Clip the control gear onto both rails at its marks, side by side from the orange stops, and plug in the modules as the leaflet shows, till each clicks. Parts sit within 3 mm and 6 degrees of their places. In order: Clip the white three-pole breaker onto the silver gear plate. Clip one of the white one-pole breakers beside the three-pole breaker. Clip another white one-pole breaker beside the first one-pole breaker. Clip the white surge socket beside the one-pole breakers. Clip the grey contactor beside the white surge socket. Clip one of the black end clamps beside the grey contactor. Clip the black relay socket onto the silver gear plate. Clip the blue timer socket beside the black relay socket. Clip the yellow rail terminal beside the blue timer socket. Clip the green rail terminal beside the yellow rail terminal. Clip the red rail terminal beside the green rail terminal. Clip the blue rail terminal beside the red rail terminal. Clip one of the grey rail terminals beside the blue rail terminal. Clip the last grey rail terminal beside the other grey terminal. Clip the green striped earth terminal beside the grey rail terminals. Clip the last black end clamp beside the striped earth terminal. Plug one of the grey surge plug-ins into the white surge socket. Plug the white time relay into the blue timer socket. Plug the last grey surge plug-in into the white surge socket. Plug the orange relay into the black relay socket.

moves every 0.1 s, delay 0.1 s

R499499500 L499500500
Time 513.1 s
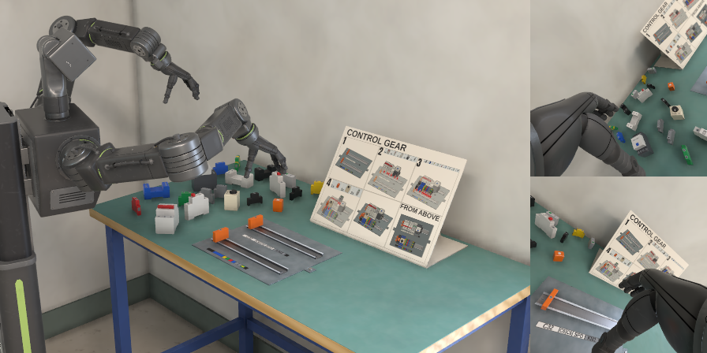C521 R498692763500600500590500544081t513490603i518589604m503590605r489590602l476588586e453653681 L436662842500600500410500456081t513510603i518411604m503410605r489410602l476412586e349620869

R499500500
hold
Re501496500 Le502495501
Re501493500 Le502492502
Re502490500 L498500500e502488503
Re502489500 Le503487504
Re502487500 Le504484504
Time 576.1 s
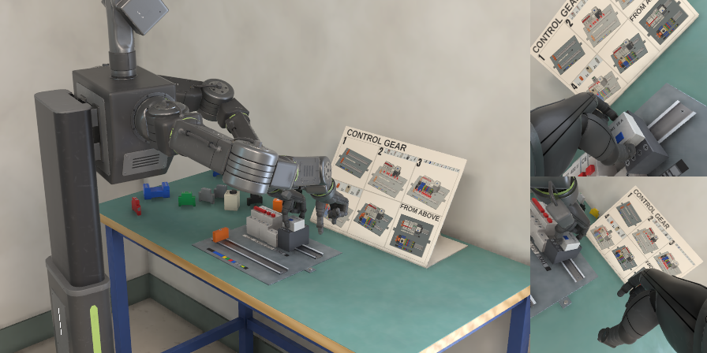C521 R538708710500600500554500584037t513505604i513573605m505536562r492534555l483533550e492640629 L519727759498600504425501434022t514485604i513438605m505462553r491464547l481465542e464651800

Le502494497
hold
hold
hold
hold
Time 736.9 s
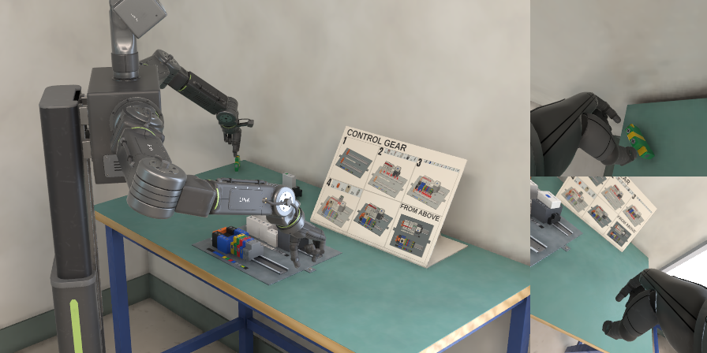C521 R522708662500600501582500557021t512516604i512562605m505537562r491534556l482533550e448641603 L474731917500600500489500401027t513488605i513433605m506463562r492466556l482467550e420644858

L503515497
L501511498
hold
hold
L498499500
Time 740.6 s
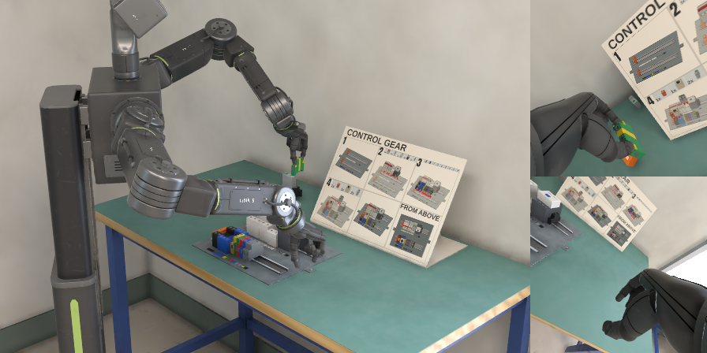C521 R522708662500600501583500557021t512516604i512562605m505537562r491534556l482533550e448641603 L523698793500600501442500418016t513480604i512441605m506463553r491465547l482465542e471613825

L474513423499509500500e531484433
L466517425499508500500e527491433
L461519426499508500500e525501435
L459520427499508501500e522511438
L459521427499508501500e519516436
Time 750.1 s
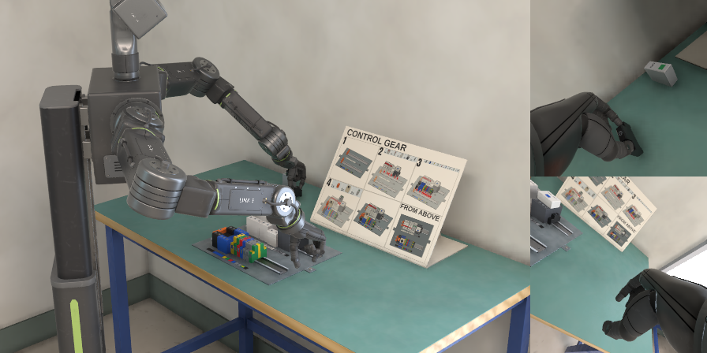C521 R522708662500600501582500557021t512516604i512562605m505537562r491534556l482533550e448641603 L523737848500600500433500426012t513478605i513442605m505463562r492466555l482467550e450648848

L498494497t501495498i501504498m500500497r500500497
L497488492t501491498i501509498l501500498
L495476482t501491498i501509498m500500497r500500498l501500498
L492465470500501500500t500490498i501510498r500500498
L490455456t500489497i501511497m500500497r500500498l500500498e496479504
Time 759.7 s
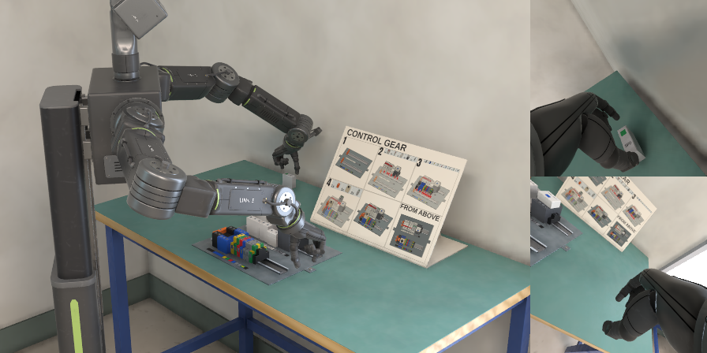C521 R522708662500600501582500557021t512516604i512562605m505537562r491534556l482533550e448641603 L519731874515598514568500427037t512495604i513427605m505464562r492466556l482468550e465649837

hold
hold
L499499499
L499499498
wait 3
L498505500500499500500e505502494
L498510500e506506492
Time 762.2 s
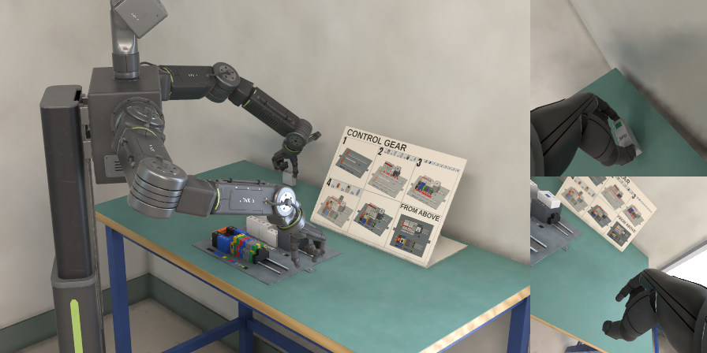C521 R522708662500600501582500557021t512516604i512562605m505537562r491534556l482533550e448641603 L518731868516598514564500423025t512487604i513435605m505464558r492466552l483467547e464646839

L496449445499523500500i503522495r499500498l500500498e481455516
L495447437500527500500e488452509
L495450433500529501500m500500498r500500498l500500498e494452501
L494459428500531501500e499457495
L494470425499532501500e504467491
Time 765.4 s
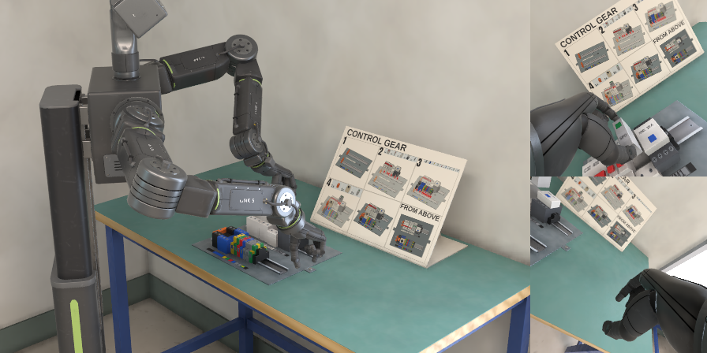C521 R522708662500600501582500557021t512516604i512562605m505537562r491534556l482533550e449640603 L513714765513598485425500433025t513487604i512435605m505462553r492464547l482465542e481624814

L499513500
L499517500e504513495
L499521501t500478495e505513493
L498523501
L499521501
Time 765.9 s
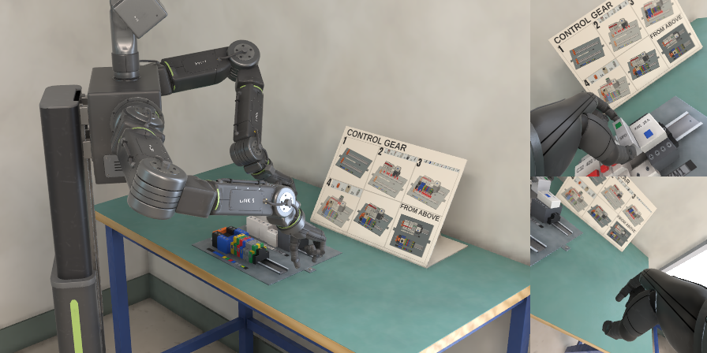C521 R522708662500600501582500557021t512516604i512562605m505537562r491534556l482533550e448641603 L513721765513598485425500434025t512487604i512435605m505462553r492464547l482465542e483629812

L499517501
L499514501
L499512501
L498511500
L499512501e500515502
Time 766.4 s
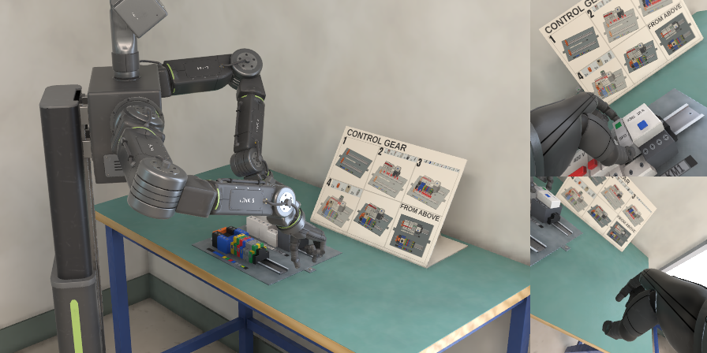C521 R522708662500600501582500557021t512516604i512562605m505537562r491534556l482533550e449640603 L513727765513598485425500434025t512487604i512435605m505462553r492464547l482465542e484634811

L499514501e498519505
L499515501e498521504
L499514501
L500509501500501500500
L499501501
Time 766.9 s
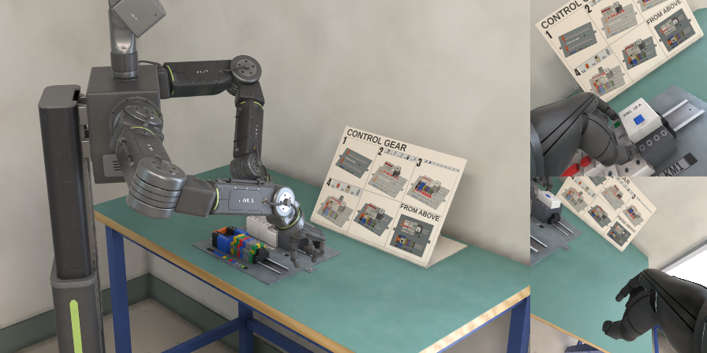C521 R522708662500600501582500557021t512516604i512562605m505537562r491534556l482533550e449641603 L513730765514598485425501434025t512487604i512435605m505462553r492464547l482465542e483639812

L499495501
L499494501
hold
hold
Lt502476495
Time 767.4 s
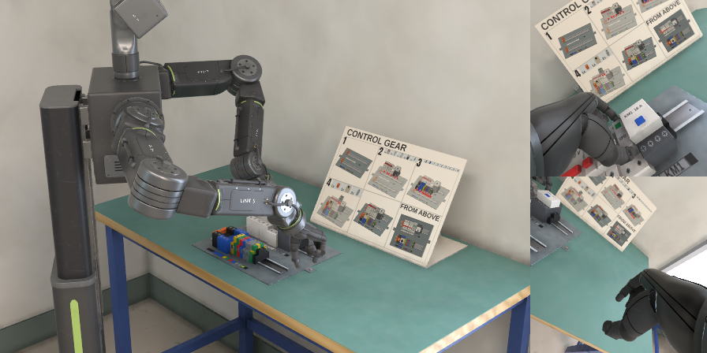C521 R523708662500600501582500557021t512516604i512562605m505537562r491534556l482533550e448641603 L513729765513598485425500434026t512487604i512435605m505462553r492464547l482465542e483638813

hold
hold
Lt501488498i502511498
L499496501t500501500i500501500
L499493501i500499500
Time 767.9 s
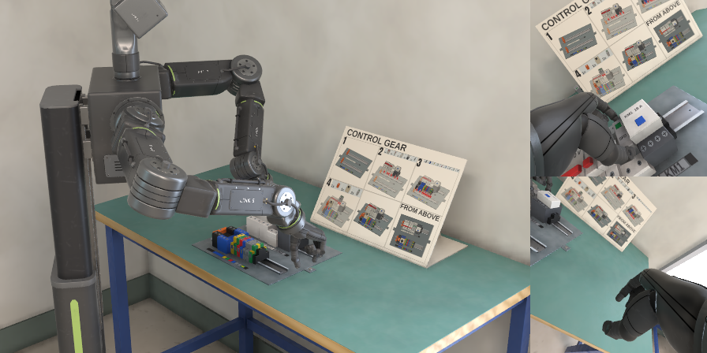C521 R522708662500600501582500557021t512516604i512562605m505537562r491534556l482533550e448641603 L513728765513598485425501434027t512488605i512434605m505462553r492464547l482465542e483638813

L499489501t500501500i500499500
L499482501t500501500i500498500
L499475501t500502500i500498500e497481505
L499469501t500507500i500493500m500501503r500500502l500501503e496478505
L499467501t500505500i500495500m500501506r500501503e495475506
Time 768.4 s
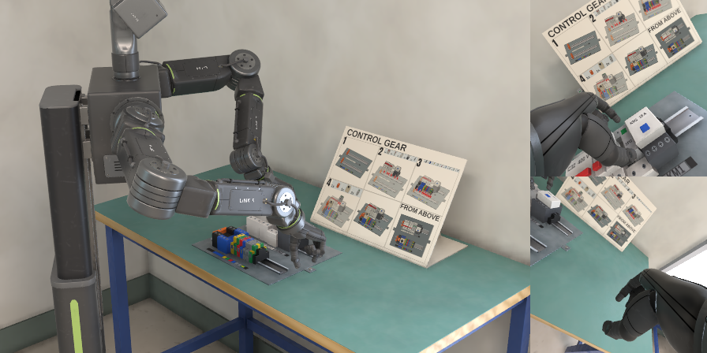C521 R522708662500600501582500557021t512516604i512562605m505537562r491534556l482533550e448641603 L513720765514598485424501435035t512493605i512429606m505463555r492465548l482465544e482633815

L498472500m500501506r500501506l501502505e496480504
L498480500t501501500m500500505r500501505l500501502e497485503
Lm500500504l501502503
L499495501r500500502
Lr500500502
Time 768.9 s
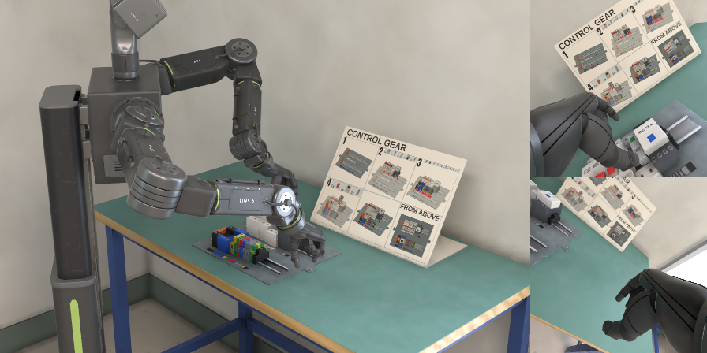C521 R522708662500600501583500557021t512516604i512562605m505537562r491534556l482533550e448641603 L513713765513598485424501434037t513495605i512427605m505464562r492466554l482468548e481627816

Li501500500l500500501
Lt500499500
hold
Ll500499501 B500500502
B501498509
B502496519
B502494529
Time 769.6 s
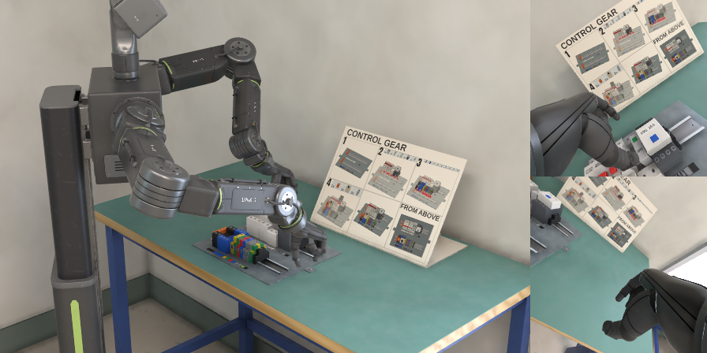C521 R525708665500600501580500560021t512516604i512562605m505537562r491534556l482533550e452641604 L512713768514598486427501432036t513494605i513427605m505464562r492466555l482467550e479627817

B503493539
B504491548
B505489556
B505488563
B506487570
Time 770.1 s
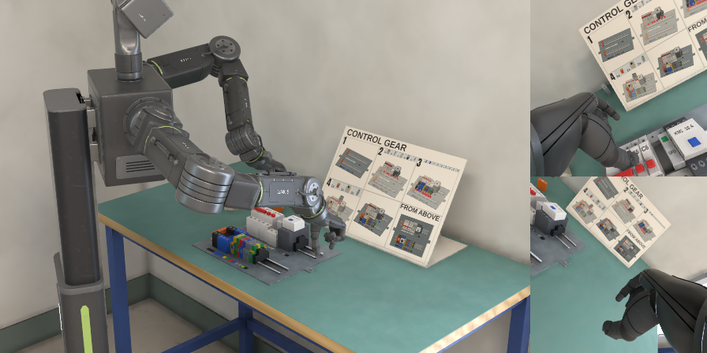C521 R537708683500600501569500572021t512516604i512562605m505537562r491534556l482533550e477641610 L507713781516598488440501420036t513494605i513427605m505464562r492466555l482467550e464627825

B507486575
B507485579
B507484582
B508484584
B508484584
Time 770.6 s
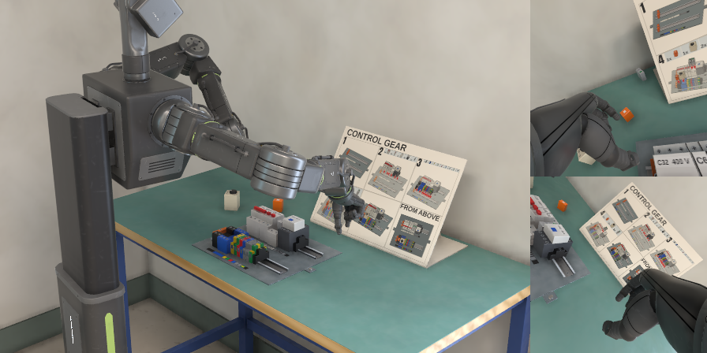C521 R550708720499600501543500590021t512516604i512562605m505537562r491534556l482533550e512641629 L490713804519598494468501405036t513494605i513427605m505464562r492466555l482467550e439627832

B508485582
B507485580
B507486577
B506486572
B506488565
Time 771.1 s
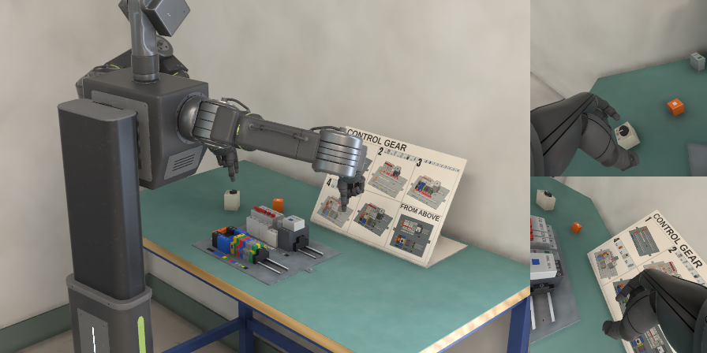C521 R552708751499600500518500598021t512516604i512562605m505537562r491534556l482533550e541641657 L472713817520598499493500400036t513494605i513427605m505464562r492466555l482467550e413627831

B505489558
B504490551
B503492542
B503494532
B502496522
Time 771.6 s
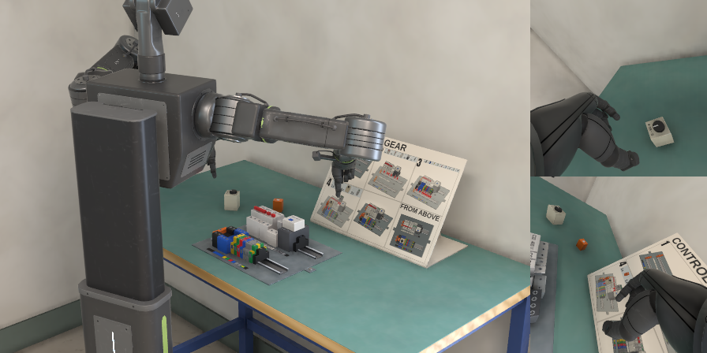C521 R548708773499600500500500600021t512516604i512562605m505537562r491534556l482533550e554641678 L458713824520598503511501401036t513494605i513427605m505464562r492466555l482467550e398627827

B501497512
hold
hold
hold
hold
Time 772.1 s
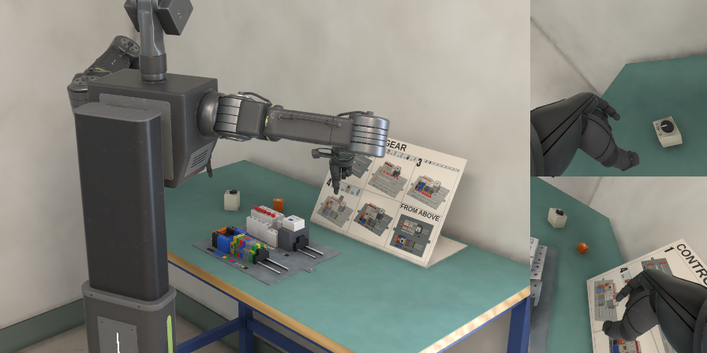C521 R548708774499600500499500600021t512516604i512562605m505537562r491534556l482533550e555641680 L457713824520598503512501401036t513494605i513427605m505464562r492466555l482467550e396627826

hold
L502497500500502501500
L506495501500504502500t500495500i500506500
L514492503500508505500t500499500i500502500
L521493505499512507500t500497500i500503500
L528503507500515510500t500488499i500511499m500500498r500500498l500500499
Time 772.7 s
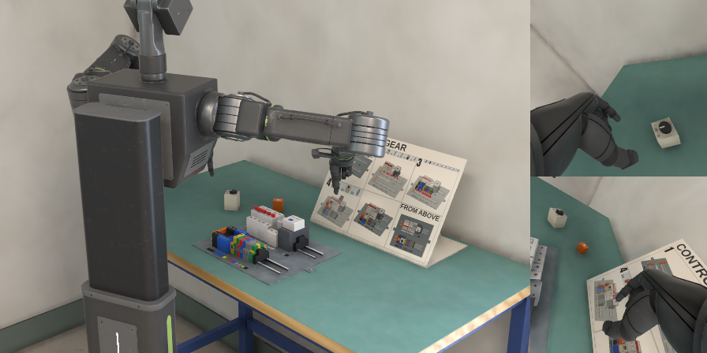C521 R548708774499600500499500600021t512516604i512562605m505537562r491534556l482533550e555641680 L461711825515599502505501400032t513492605i513431605m505464562r492466555l482467550e399625825

L531516508500517511500t500499500i500502500m500499500r500501500l501500500
L530531507500517511500i500497500m500500501
L526540506500515509500r500500501l500500501e525533497
L518538504501511506500e515540499
L510530502e505538500
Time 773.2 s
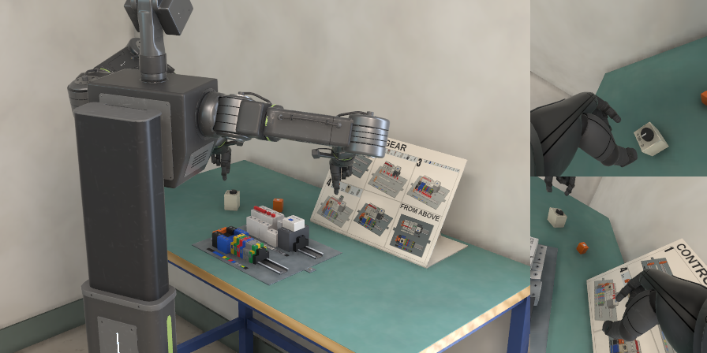C521 R548708774499600500499500600021t512516604i512562605m505537562r491534556l482533550e555641680 L471721828502600499485499401030t513490605i513431605m505464562r492466555l482467550e410633824

L504517501501503501500e498527501
L500508500e497515501
Le499507500
hold
hold
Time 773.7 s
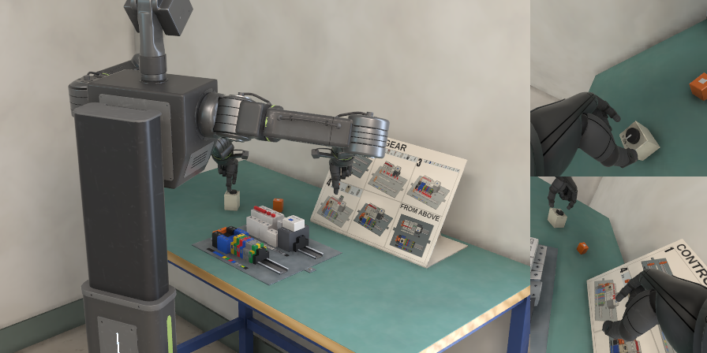C521 R548708774499600500499500600021t512516604i512562605m505537562r491534556l482533550e555640680 L473727828500600500481500402031t513491605i513431605m505464563r492466555l482467550e409640824

hold
hold
L498503500
L499508499
L499514499
L500518499
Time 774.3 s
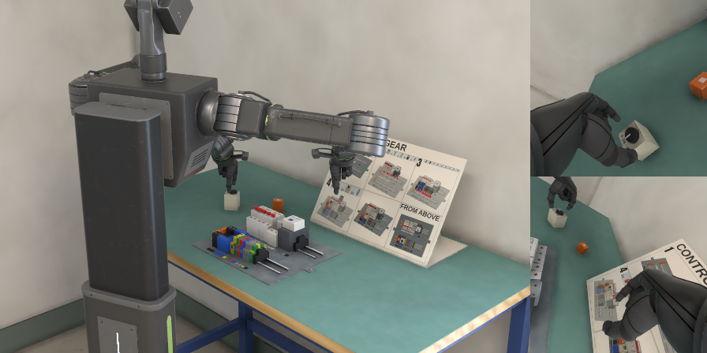C521 R548708774499600500499500600021t512516604i512562605m505537562r491534556l482533550e555640681 L473728828500600500481500402031t513491605i513431605m505464563r492466555l482467550e410641824

L499518499e500522498
L499515500e496521499
hold
hold
L499501499
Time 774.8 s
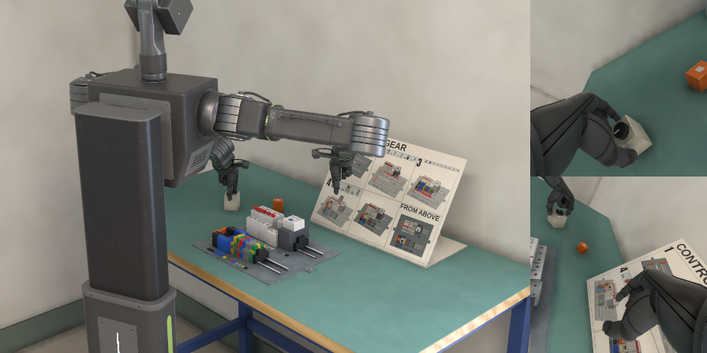C521 R548708775499600500499500600021t512516604i512562605m505537562r491534556l482533550e555641680 L474734828500600500481500402031t513491605i513431605m505464563r492466555l482467550e409648823

hold
hold
hold
Lt500493500i500506500
Lt500488500i500511500
Lt500491500i500509500
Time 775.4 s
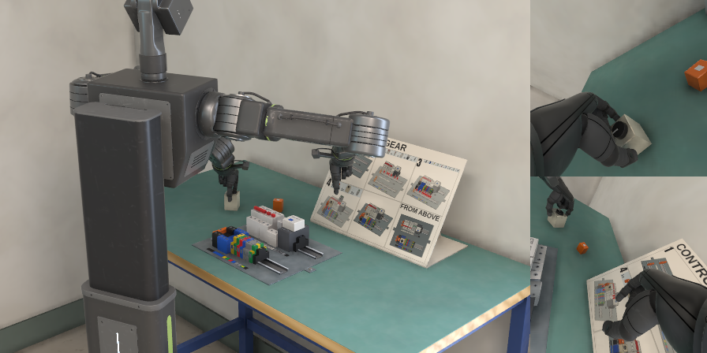C521 R548708774499600500499500600021t512516604i512562605m505537562r491534556l482533550e555641680 L474735828500600500481500402026t513488605i513434605m505464563r492466555l482467550e409648823

L499498499t500494499i500505499m500500499l500500499
L499494498500502500500t501486497i502514497m500500498r500500498l500500498
L499487494500505500500t502477493i503522493m500500497l501500498
L499474487500511500500t502477493i503522493m500500497r500500497l501500498
L500462478500519500500t502476493i503524493m500500497l501500498e488470506
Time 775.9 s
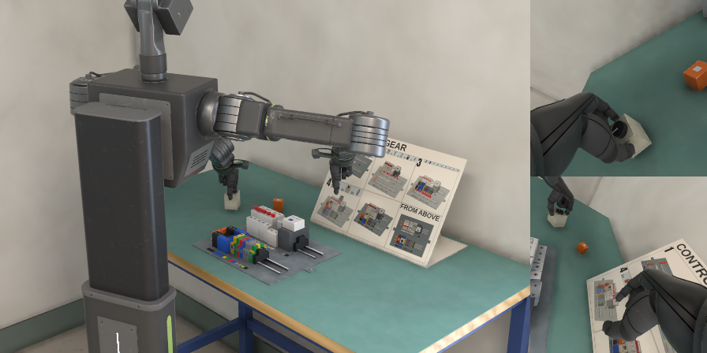C521 R548708775499600500499500600021t512516604i512562605m505537562r491534556l482533550e555641680 L474732826500600500476500403019t513483604i514438605m505464560r492466553l483467548e408646824

L500450468500528500500i502524493m500500497r500500498e486460505
L501443460500534500500r500500498l500500498e484453504
L500438455500539500500m500500497r500500498l500500498e482449501
L501438453499541500500e482448498
L500441452499542500500m500500498r500500498l500500498e482450495
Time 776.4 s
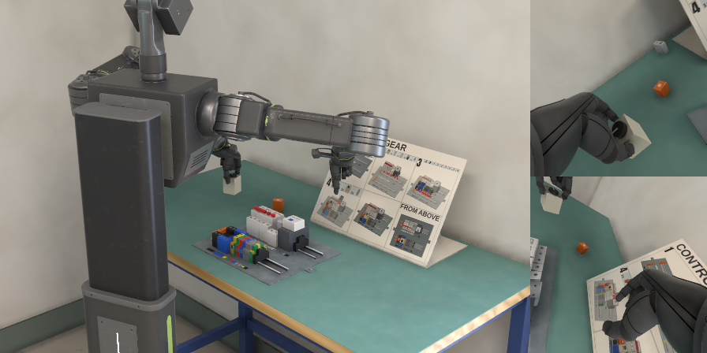C521 R548708774499600500499500600021t512516604i512562605m505537562r491534556l482533550e555641680 L475712814500600501441501419019t513483604i512438605m505464556r492466550l482467546e402628825

L501446452499542500500e484453493
L500458452500542500500m500499498r500499498l500499499e489462492
L501470452500542500500e495470492
L501486452499542500500e502480493
L501498452499542500500
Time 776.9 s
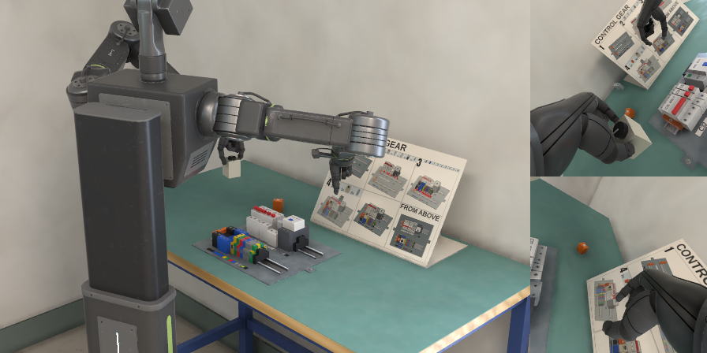C521 R548708774499600500499500600021t512516604i512562605m505537562r491534556l482533550e555641680 L475694793500600501405500470020t513483604i512438605m505463553r492465548l482466544e398613822

L501511452499542500500r499499499l500499499
L501520452499542500500
L501529452499542500500
L501534452499542500500e534524498
L501537452499542500500e536531498
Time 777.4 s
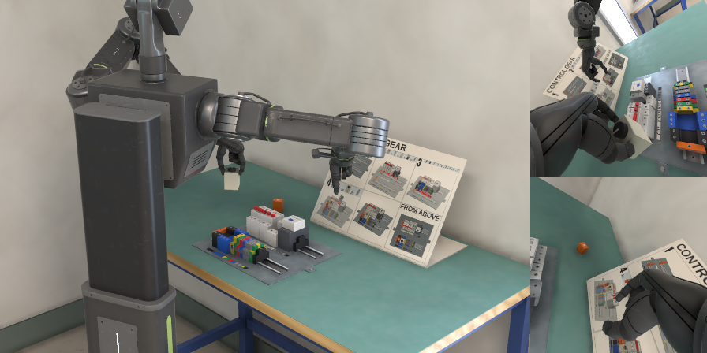C521 R548708774499600500499500600021t512516604i512562605m505537562r491534556l482533550e555641680 L476701776500600500402500522020t513483604i512438605m505463553r491465547l482465543e408615821

L500538453499541500500e539532494
L500537457499537499500e540528490
L500535463499532499500e540523486
L500528473500523499500t501476493r500499500e530517489
L500520483500515499500e521513491
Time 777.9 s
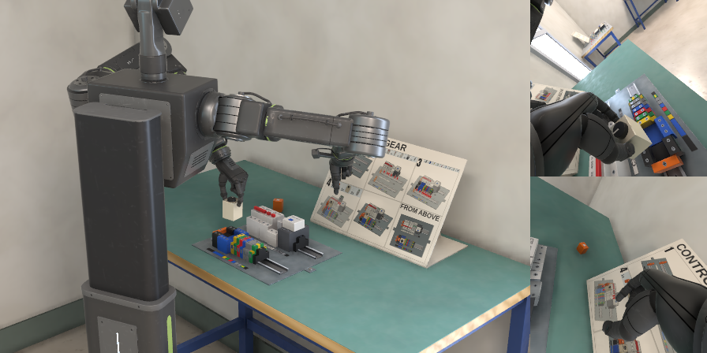C521 R548708775499600500499500600021t512516604i512562605m505537562r491534556l482533550e555640681 L477716759499600500426500567020t513483604i512438605m505463553r491465547l482465543e422626818

L499512491
hold
hold
hold
hold
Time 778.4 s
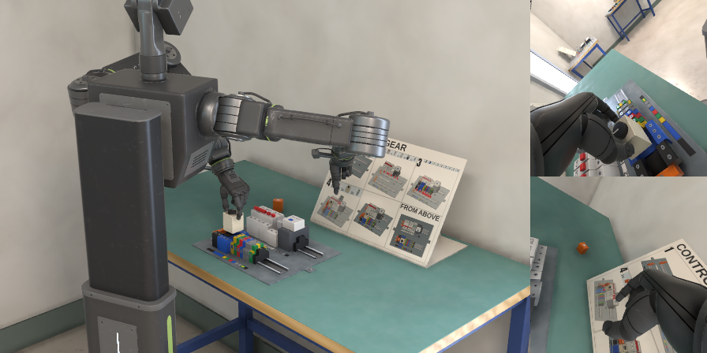C521 R548708775499600500499500600021t512516604i512562605m505537562r491534556l482533550e555641681 L477720756500600500433500574020t512483604i512438605m505463553r491464547l482465543e425629817

L499500498500501501500
L499502498e505499497
L499505498499501501500e504504498
L498507498e500511501
L498508499e497514503
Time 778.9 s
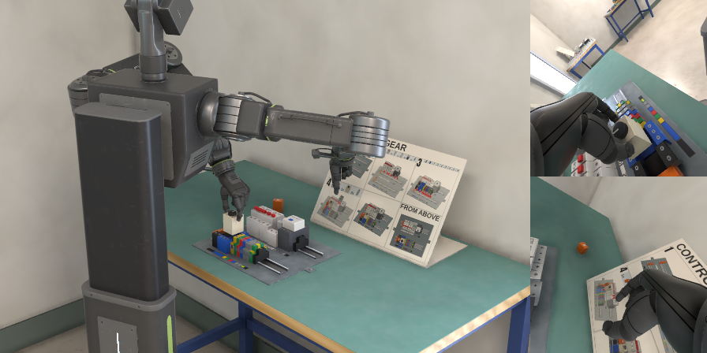C521 R548708774499600500499500600021t512516604i512562605m505537562r491534556l482533550e555641681 L477722755499600499434500575020t512483604i512438605m505463553r491464547l482465543e426630816

L498509499e497515503
L499509499e498516502
L498510499e496517503
L499510499e496519502
L498512499e496519502
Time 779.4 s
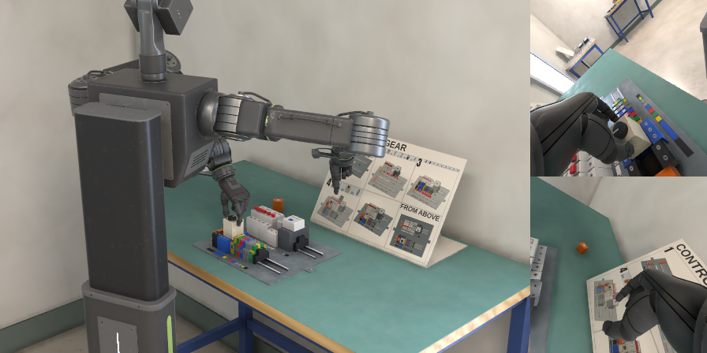C521 R548708774499600500499500600021t512516604i512562605m505537562r491534556l482533550e555641681 L477725755499600499433500575020t512483604i512438605m505463553r491464547l482465543e424636818

L499513500e495521502
L498515500e496521501
L498514500e499518499
L498509500e498512500
L499502500e497507501
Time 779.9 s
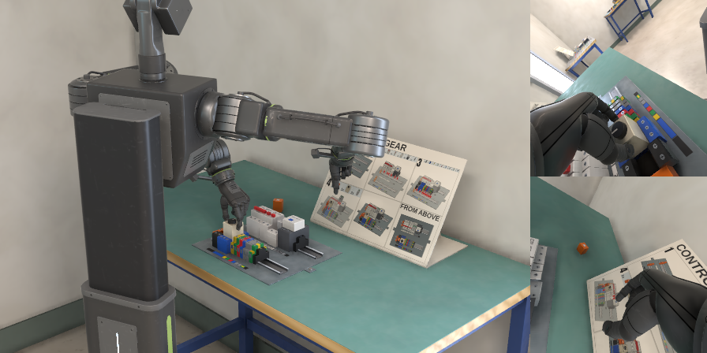C521 R548708774499600500499500600021t512516604i512562605m505537562r491534556l482533550e555641681 L477727755499600499433500575020t512484604i512439605m505463553r491464547l482465543e422641819

L499496500e493506503
L499495500e493506503
hold
hold
hold
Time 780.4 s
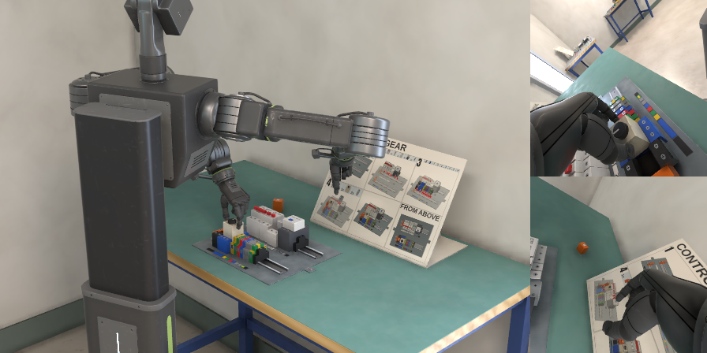C521 R548708774499600500499500600021t512516604i512562605m505537562r491534556l482533550e555641681 L477726755499600499433500575020t512483604i512439605m505463553r491464547l482465543e420644820

hold
hold
R493499503500501499500t500494500i500506500 L498497499t501487498i502512498
R485499508500502499500t500489500i500511500 L498496499t500499500i500500501e498500501
R470499516500503498500 L498491500t500501500i500499500e495501502
R456499525500505496500 L497484501500499500500t500501500i500499500e489500505
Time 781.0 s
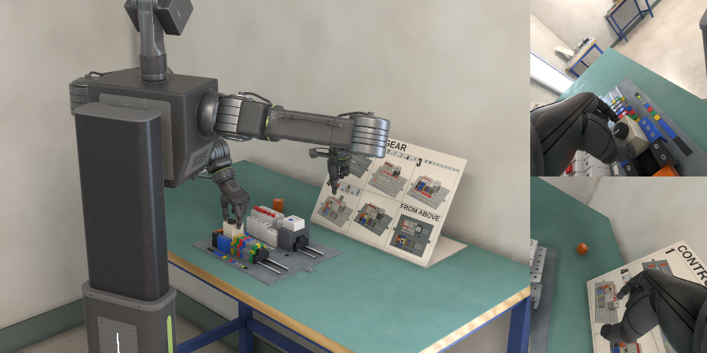C521 R544708777500600500501500600035t512507604i512572605m505537562r491534556l482533550e556642683 L477726755499600499433500575023t512485605i512437606m505463553r491464547l482465543e419644820

R442499534500507495500 L492472507500497500500t500502499i500499499e475501510
R434499541500509494500 L485462515501493500500t500503500i500498500
R435499548500510493500 L475455526501487500500t500507500i500494500m500501503r500502502l500500502
R443499555500512492500 L466455536501482500500t500505500m500500505r500502503l500501503
R459499562500514490500e484527593 L459462543500478500500m500500506r500501506l501503503
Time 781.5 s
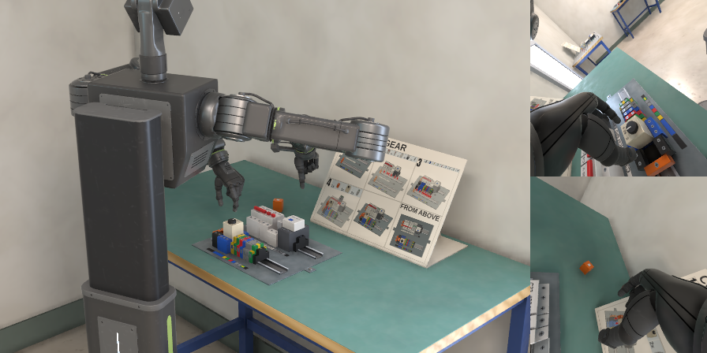C521 R520709796509600498514501599038t512505604i512573605m505537562r491534556l482533550e558653709 L470710764499600500423500564031t512491604i512431605m505463557r492466550l482466545e404640825

R477501568499516489500e478510593 L456472547500476500500i501499500m500500505r500501505l500501504
R499506568498516489500e476493583 L454484549500475500500m500500504
R520512565497515489500e476484570 L453492550500475500500t501500500m500500503r500500502l500500502
R540520558498514490500e479487551 L452498551501474500500r500500502l500500501
R554527550498512491500e481497537 L453501550501474500500l501500501
